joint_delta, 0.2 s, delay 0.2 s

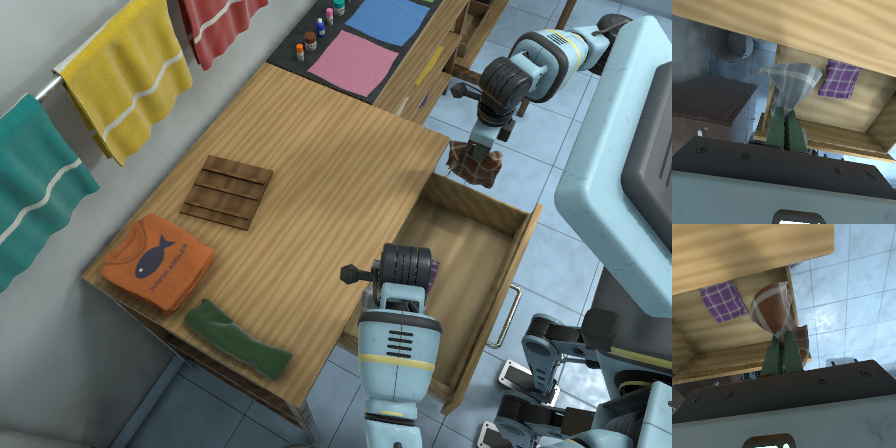R joints 117 50 -75 116 93 -101 66, 458 -226 925, -1 0 -100, 0 -100 0, 4. L joints 120 45 -80 114 93 -98 70, 466 189 925, 0 -1 -100, 0 -100 1, 3. Torso joints 351. Base. Camera 402 492 1811, 24 -41 -88, -88 -48 -2

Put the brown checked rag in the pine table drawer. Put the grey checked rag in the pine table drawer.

R511501489500504506500501 L466480458501450549517501
